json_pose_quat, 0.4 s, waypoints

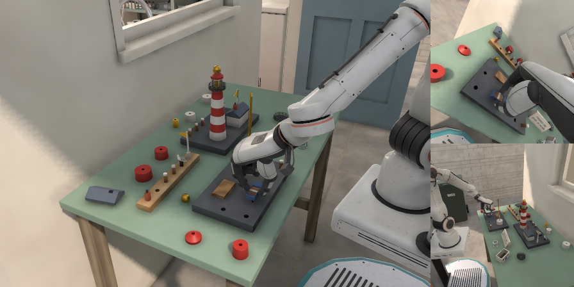R 362 293 65, 4 -22 -98, 97 23 -1, 9, tips 22 46 176, 22 89 179, 9 63 91, -14 60 82, -31 58 74. Base. Camera -68 939 666, 57 -64 -51, -76 -65 -2
{"arm": {"position": [0.362, 0.293, 0.065], "rotation": [0.083, 0.617, 0.779, -0.074], "gripper": 0.009, "thumb": [0.022, 0.046, 0.176], "index": [0.022, 0.089, 0.179], "middle": [0.009, 0.063, 0.091], "ring": [-0.014, 0.060, 0.082], "little": [-0.031, 0.058, 0.074]}, "base": [0.000, 0.000, 0.000]}

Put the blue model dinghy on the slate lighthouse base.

{"arm": {"position": [0.362, 0.291, 0.062], "rotation": [0.086, 0.612, 0.784, -0.055], "gripper": 0.000, "thumb": [0.023, 0.052, 0.175], "index": [0.023, 0.084, 0.177], "little": [-0.030, 0.058, 0.075]}}
